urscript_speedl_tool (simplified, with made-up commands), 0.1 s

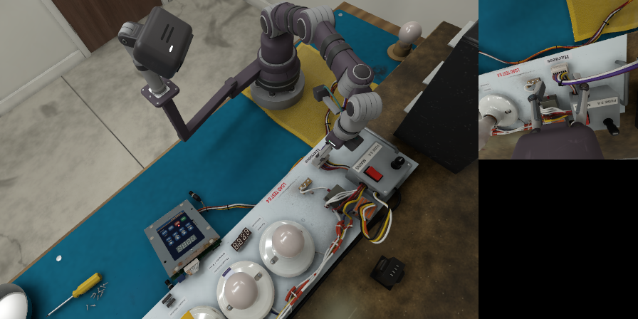R 129 562 294, -13 98 12, 72 1 69, 50. Camera 1575, -10 89 45, 99 12 0

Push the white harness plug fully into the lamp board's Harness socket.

speedl(in_tool([0.020, -0.092, -0.128, 0.23, -0.50, 0.05]), a=5)
rq_move(116)
